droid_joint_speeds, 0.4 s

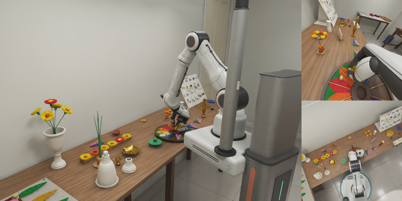R joints -6 37 121 109 -45 9, 604 -88 44, 35 0 -94, 0 -100 0, 5, tips 22 47 177, 23 82 179, 9 63 94, -14 60 83, -32 58 75. Torso joints 578. Base. Camera -628 860 681, 82 -49 -29, -51 -86 1

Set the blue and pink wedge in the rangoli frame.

[0.00, -0.16, 0.04, 0.14, -0.02, -0.17, 0.81, -0.001, -0.038, 0.000, -0.003, 0.044, -0.002, -0.003, -0.001, 0.019, 0.000, -0.003, 0.007, 0.002, -0.003, 0.010, 0.000, 0.000, 0.000, 0.000]
